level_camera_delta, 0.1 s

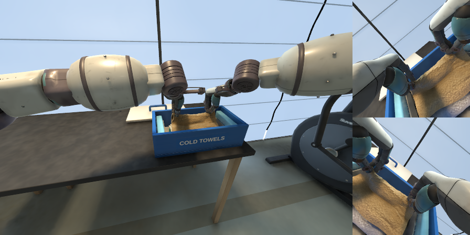R 178 268 563, -3 98 18, -31 -18 93, 0, tips 20 56 149, 29 67 153, 6 69 153. L 2 268 536, -4 98 18, 0 18 -98, 0, tips 23 -53 151, 31 -72 154, 6 -71 153. Base. Head -11 29. Camera 407, 0 48 88, 100 0 0

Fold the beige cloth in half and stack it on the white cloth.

R499513505503500501500t505520491i500483492m501494497 L499512505503500501500t502475488i498520492m500506497 B500500500 E500500
